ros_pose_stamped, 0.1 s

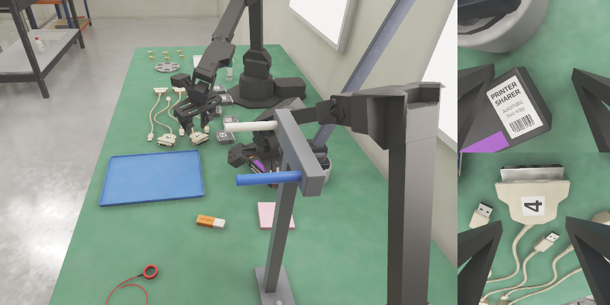R 301 -200 39, 17 -24 -96, 79 61 -1, 54. L 78 32 24, -38 -14 -91, 16 96 -21, 66. Camera 307 602 552, -11 -79 -60, -99 12 2
right_pose: {position: {x: 0.3012, y: -0.2002, z: 0.0389}, orientation: {x: 0.436, y: 0.888, z: -0.071, w: 0.129}}
right_gripper: {position: 0.0540}
left_pose: {position: {x: 0.0785, y: 0.0321, z: 0.0245}, orientation: {x: -0.098, y: -0.973, z: 0.091, w: 0.188}}
left_gripper: {position: 0.0660}

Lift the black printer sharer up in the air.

right_pose: {position: {x: 0.3015, y: -0.2018, z: 0.0351}, orientation: {x: 0.446, y: 0.883, z: -0.069, w: 0.132}}
left_pose: {position: {x: 0.0887, y: 0.0357, z: 0.0248}, orientation: {x: -0.159, y: -0.971, z: 0.082, w: 0.160}}
